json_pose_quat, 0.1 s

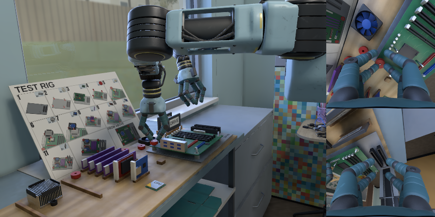R 489 -141 134, -35 14 -93, -38 -92 0, 23, tips 19 -20 131, 19 19 131, -19 19 131, -19 -19 131. L 510 107 64, 4 -5 -100, -86 -50 -1, 12, tips 18 15 131, 19 -14 131, -19 -11 130, -19 15 131. Base. Camera -4 783 342, 56 -80 -22, -82 -56 -5
{"right": {"position": [0.489, -0.141, 0.134], "rotation": [0.038, -0.963, 0.191, 0.187], "gripper": 0.023, "thumb": [0.019, -0.020, 0.131], "index": [0.019, 0.019, 0.131], "middle": [-0.019, 0.019, 0.131], "ring": [-0.019, -0.019, 0.131]}, "left": {"position": [0.510, 0.107, 0.064], "rotation": [0.012, 0.866, -0.499, 0.027], "gripper": 0.012, "thumb": [0.018, 0.015, 0.131], "index": [0.019, -0.014, 0.131], "middle": [-0.019, -0.011, 0.130], "ring": [-0.019, 0.015, 0.131]}, "base": [0.000, 0.000, 0.000]}

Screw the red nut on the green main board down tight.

{"right": {"position": [0.491, -0.141, 0.133], "rotation": [0.037, -0.963, 0.192, 0.188], "middle": [-0.019, 0.019, 0.130], "ring": [-0.019, -0.018, 0.130]}, "left": {"position": [0.514, 0.109, 0.065], "rotation": [0.017, 0.895, -0.445, 0.030], "gripper": 0.014, "thumb": [0.018, 0.016, 0.131], "index": [0.019, -0.015, 0.131], "middle": [-0.019, -0.030, 0.135], "ring": [-0.019, 0.016, 0.131]}}
